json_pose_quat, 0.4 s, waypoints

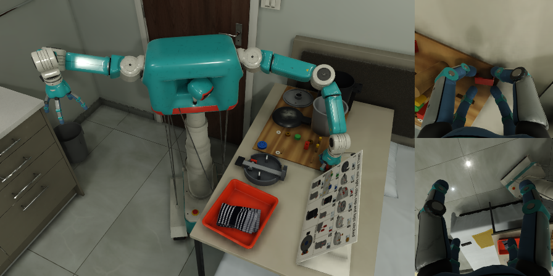R 321 -495 450, 0 0 -100, 0 100 0, 126, tips 0 -73 123, 72 0 123, 0 72 123, -72 0 123. L 362 600 26, -22 4 -98, 81 56 -16, 35, tips 0 24 123, 25 0 123, 0 -25 123, -24 0 123. Base. Camera 1357 -8 1239, -72 3 -70, 8 100 -3
{"right": {"position": [0.321, -0.495, 0.450], "rotation": [0.001, 0.000, -1.000, 0.000], "gripper": 0.126, "thumb": [0.000, -0.073, 0.123], "index": [0.072, 0.000, 0.123], "middle": [0.000, 0.072, 0.123], "ring": [-0.072, 0.000, 0.123]}, "left": {"position": [0.362, 0.600, 0.026], "rotation": [0.105, -0.466, -0.878, 0.035], "gripper": 0.035, "thumb": [0.000, 0.024, 0.123], "index": [0.025, 0.000, 0.123], "middle": [0.000, -0.025, 0.123], "ring": [-0.024, 0.000, 0.123]}, "base": [0.000, 0.000, 0.000]}

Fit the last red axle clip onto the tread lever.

{"left": {"position": [0.362, 0.600, 0.046], "rotation": [0.105, -0.462, -0.880, 0.035], "gripper": 0.033, "middle": [0.000, -0.023, 0.123]}, "base": [-0.001, 0.000, 0.000]}
